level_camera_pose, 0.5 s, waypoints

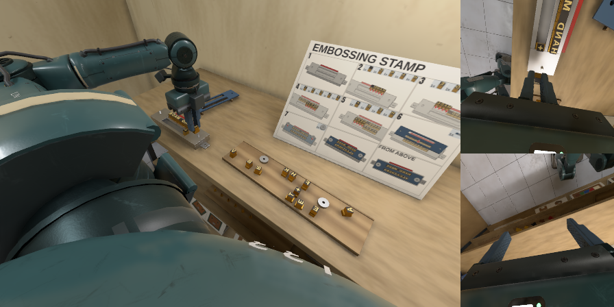R 438 184 -236, 0 100 0, -65 0 76, 110. L -109 361 456, 0 100 0, 67 0 74, 13. Base. Head 49 47. Camera 442, 0 73 68, 100 0 0
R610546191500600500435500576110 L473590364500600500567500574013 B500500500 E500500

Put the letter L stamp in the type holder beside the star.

L459594374500600500564500576000
